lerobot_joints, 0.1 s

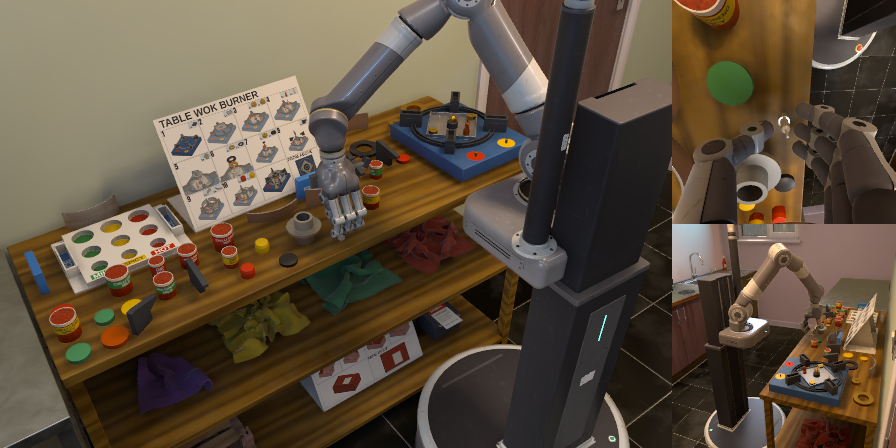R joints -17 33 39 112 -35 55 -127, 361 374 48, -11 0 -99, -99 2 11, 27, tips 0 -26 176, 30 24 178, 0 24 178, -30 24 178. Torso joints 743. Base. Camera -755 1002 1010, 70 -39 -60, -51 -86 -4
{"j1.pos": -16.7, "j2.pos": 33.0, "j3.pos": 38.8, "j4.pos": 112.0, "j5.pos": -35.3, "j6.pos": 54.9, "j7.pos": -127.3, "grip.pos": 18, "thumb_x.pos": 0.0, "thumb_y.pos": -26.4, "thumb_z.pos": 175.8, "index_x.pos": 30.3, "index_y.pos": 23.6, "index_z.pos": 177.6, "middle_x.pos": 0.0, "middle_y.pos": 23.8, "middle_z.pos": 178.2, "ring_x.pos": -30.3, "ring_y.pos": 24.0, "ring_z.pos": 177.9, "t1.pos": 742.7, "forward.pos": 0.0, "left.pos": 0.0, "turn_left.pos": 0.0}

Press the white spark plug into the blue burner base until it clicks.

{"j1.pos": -17.2, "j2.pos": 34.1, "j3.pos": 38.1, "j4.pos": 112.5, "j5.pos": -35.9, "j6.pos": 52.8, "j7.pos": -125.9, "grip.pos": 18, "thumb_x.pos": 0.0, "thumb_y.pos": -26.5, "thumb_z.pos": 175.7, "index_x.pos": 30.3, "index_y.pos": 23.7, "index_z.pos": 177.6, "middle_x.pos": 0.0, "middle_y.pos": 23.9, "middle_z.pos": 178.1, "ring_x.pos": -30.3, "ring_y.pos": 24.2, "ring_z.pos": 177.8, "t1.pos": 742.8, "forward.pos": -0.1, "left.pos": 0.0, "turn_left.pos": 0.0}
